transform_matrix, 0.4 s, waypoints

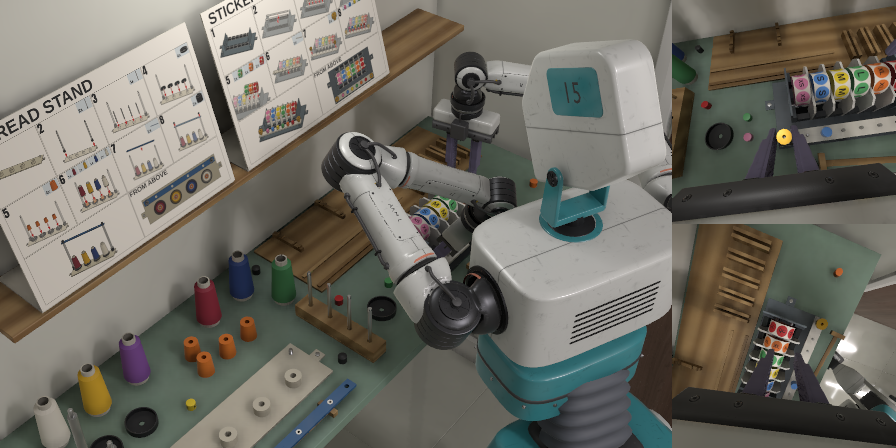R 506 -79 130, 0 0 -100, -81 -58 0, 36. L 378 55 55, 45 20 -87, 41 -91 0, 26. Base. Camera -810 832 1382, 68 -32 -66, -44 -90 -2
right matrix: 0.582 -0.813 0.000 0.506 -0.813 -0.582 0.000 -0.079 0.000 0.000 -1.000 0.130; gripper: 0.036
left matrix: 0.794 0.405 0.453 0.378 0.350 -0.914 0.204 0.055 0.497 -0.003 -0.868 0.055; gripper: 0.026
base: 0.000 0.000 0.000

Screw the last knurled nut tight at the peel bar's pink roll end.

left matrix: 0.794 0.405 0.453 0.378 0.350 -0.914 0.204 0.056 0.497 -0.004 -0.868 0.054; gripper: 0.041
